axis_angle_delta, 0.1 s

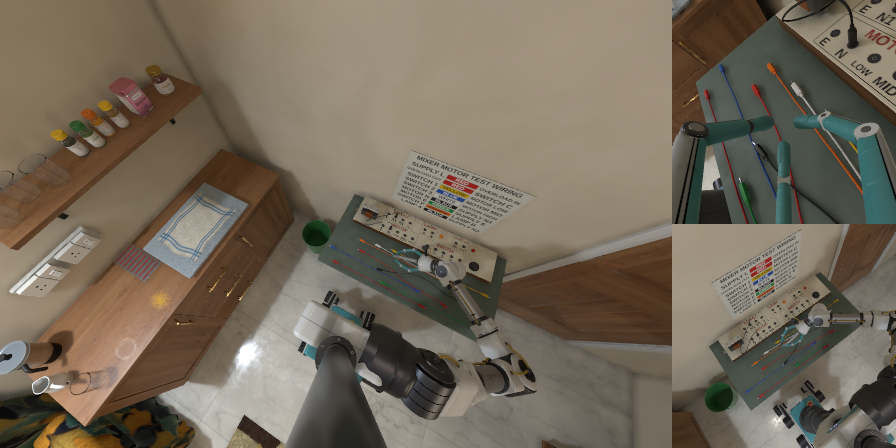R 471 -99 864, 9 73 -68, 38 -66 -65, 26, tips 0 -19 199, 17 10 199, -17 10 199. Base. Camera 29 18 1992, 37 20 -91, 46 -89 -1

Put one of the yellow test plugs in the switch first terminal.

position: 1.4 -0.8 -3.9; rotation: 0.46 0.68 -0.58 18.2; gripper: 2.6; thumb: 0.0 0.0 0.0; index: 0.1 0.0 0.0; middle: 0.0 0.0 0.0
base: 0.0 0.0 0.0
